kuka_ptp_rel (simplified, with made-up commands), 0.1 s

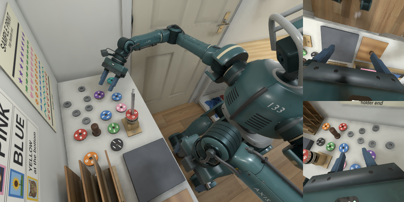R joints 83 75 -81 91 -79 50 -18, 571 -388 117, 61 35 -71, 49 -87 -2, 52. L joints 105 29 -88 99 105 -97 71, 435 84 167, 0 0 -100, 0 100 0, 110. Torso joints 266. Base. Camera 646 120 637, -36 -52 -77, -90 43 13

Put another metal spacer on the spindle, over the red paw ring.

R: PTP_REL {A1 -1.54, A2 -3.10, A3 0.73, A4 -7.37, A5 3.36, A6 0.66, A7 -6.06}
